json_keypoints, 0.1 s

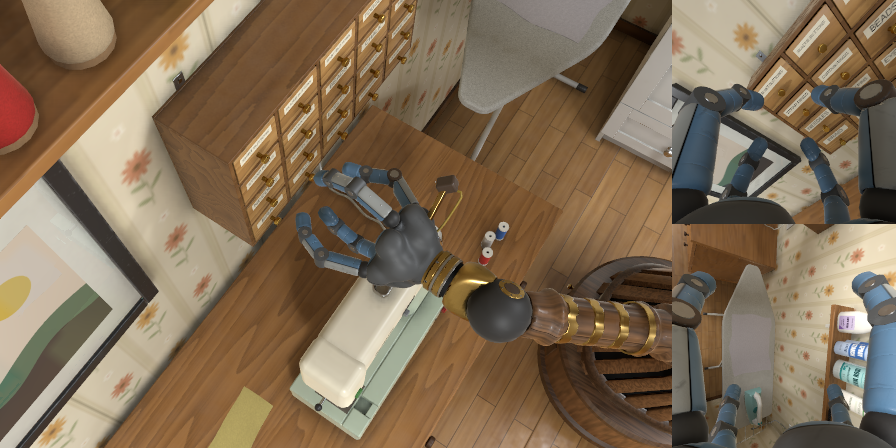R 506 -413 1594, 55 39 -74, 75 -62 23, 195, tips 0 -110 179, 109 0 179, 0 109 179, -109 0 179. L 777 620 1422, 99 -7 -8, -7 -100 -5, 84, tips 0 57 179, 46 0 179, 0 -46 179, -46 0 179. Camera 525 967 2272, 24 -34 -91, -83 -56 0
{"right": {"points": [440.7, -459.6, 1682.8, 425.6, -346.5, 1568.9, 587.4, -479.7, 1618.8], "thumb": [0.0, -109.6, 178.9], "index": [109.4, 0.0, 179.0], "middle": [0.0, 109.4, 179.0], "ring": [-109.4, 0.0, 179.0]}, "left": {"points": [658.1, 627.5, 1431.9, 773.8, 568.0, 1419.6, 781.0, 671.2, 1424.3], "thumb": [0.0, 57.1, 179.2], "index": [46.1, 0.0, 179.2], "middle": [0.0, -46.1, 179.2], "ring": [-46.0, 0.0, 179.2]}}

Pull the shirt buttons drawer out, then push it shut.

{"right": {"points": [440.4, -459.4, 1682.8, 425.4, -346.3, 1568.9, 587.1, -479.5, 1619.1]}, "left": {"points": [676.6, 618.7, 1415.8, 796.1, 577.1, 1409.3, 796.8, 658.4, 1409.8], "thumb": [0.0, 44.1, 179.3], "index": [34.0, 0.0, 179.2], "middle": [0.0, -34.1, 179.2], "ring": [-34.0, 0.0, 179.2]}}
